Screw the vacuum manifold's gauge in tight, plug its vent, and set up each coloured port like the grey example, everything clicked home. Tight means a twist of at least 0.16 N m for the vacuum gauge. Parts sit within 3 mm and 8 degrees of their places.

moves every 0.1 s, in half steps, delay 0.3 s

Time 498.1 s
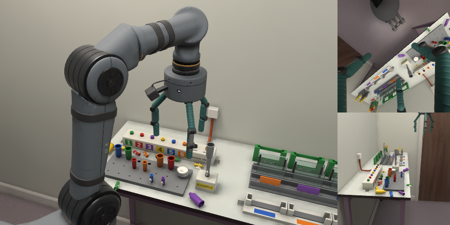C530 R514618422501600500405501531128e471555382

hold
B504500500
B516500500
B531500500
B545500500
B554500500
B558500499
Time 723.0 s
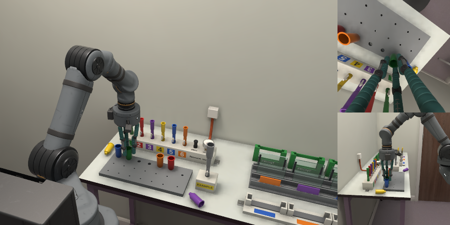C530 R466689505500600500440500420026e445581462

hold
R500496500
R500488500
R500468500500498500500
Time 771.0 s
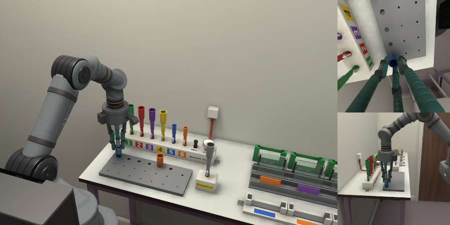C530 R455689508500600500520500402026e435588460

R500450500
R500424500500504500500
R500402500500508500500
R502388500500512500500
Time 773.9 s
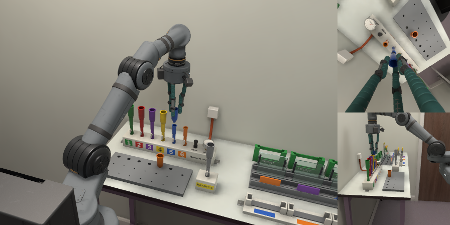C530 R511652522500600500469500405026e479593474

R500514500
R500514500
R500514500500500498500
R500516500
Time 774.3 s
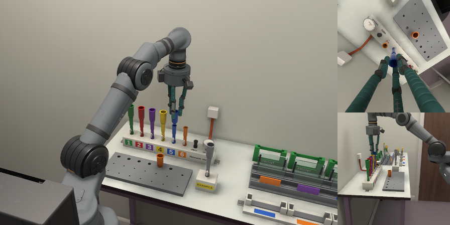C530 R511656522500600500469500405026e478593474

R500516500
R502520500
R502526500
R502530502
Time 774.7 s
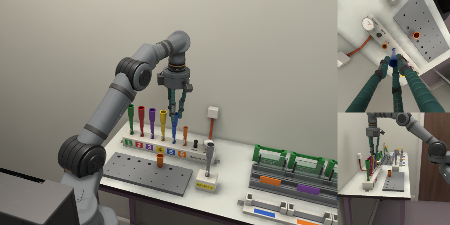C530 R511658522501600500469501405026e477594474

R502530502
R502528502
R502518502
R502506502
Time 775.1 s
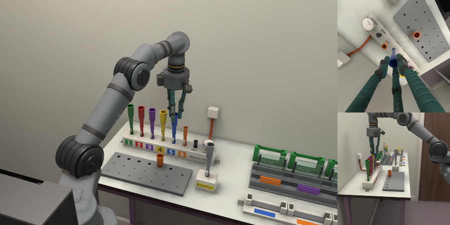C530 R511658521501600502469502405026e477593474

R502500502
R502498500
R502496500
hold
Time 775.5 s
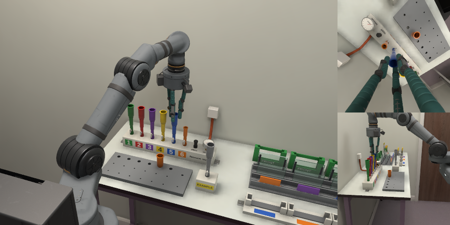C530 R511658522501600500469500405026e477594474

hold
R502500500
R502502500500502500511
hold
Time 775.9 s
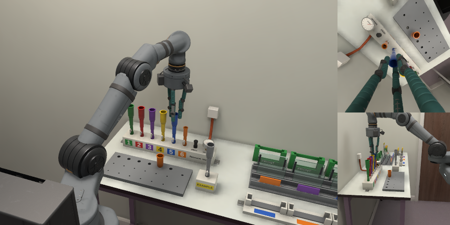C530 R511658522500600500469500405026e478594474

R500502500
hold
hold
hold
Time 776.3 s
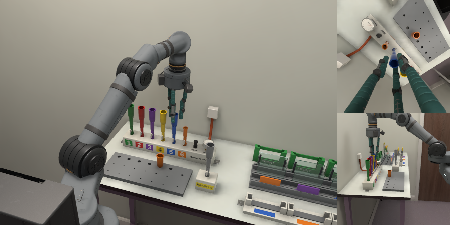C530 R511658522500600500468500405037e478594474

hold
R500494500
R500484500
R500468500
R500456496
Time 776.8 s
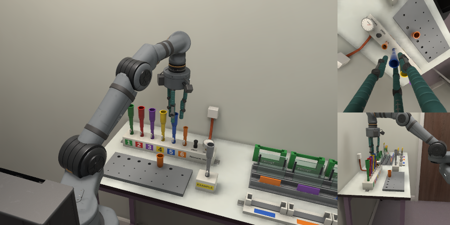C530 R511658522500600500468500405037e478594474

R493454485500506500500e497486490
R485462467500514500500
R467474439500526500500e449448448
R457488413498538500500
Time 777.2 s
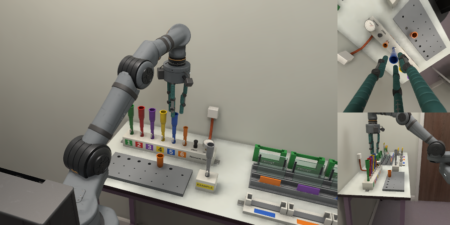C530 R511650520500600500467500406037e479591473

R456508411498540500500
R464530429498538500500
R473562446498542500500
R480588458498548500500
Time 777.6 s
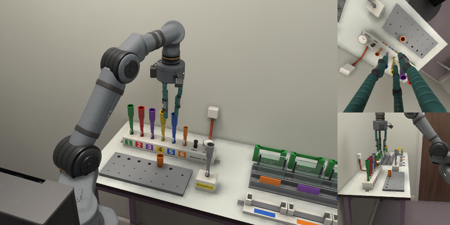C530 R503647505500600501445501416037e465580460

R487604469498546500500
R493604483498540500500
R497584492498530500500
R500554498500518500500
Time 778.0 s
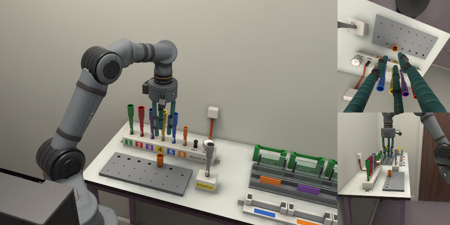C530 R499664495500600500421500438037e458580454

R500524500
R500506500
hold
hold
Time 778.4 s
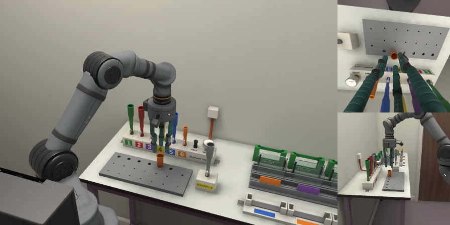C530 R498677494500600500413500451037e459583455

R498506502
R498516502
R498532502
R500542502
R500544500
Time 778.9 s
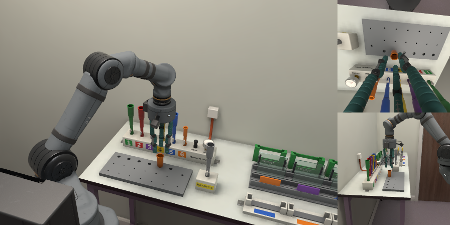C530 R498678494500600500413500451037e459584455

R500538500500500500477e504520506
R500528500e502518504
R500518500
hold
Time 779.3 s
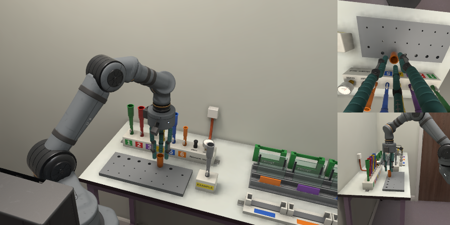C530 R498687495500600500413500451037e460588457

hold
hold
R500498502
R502490502
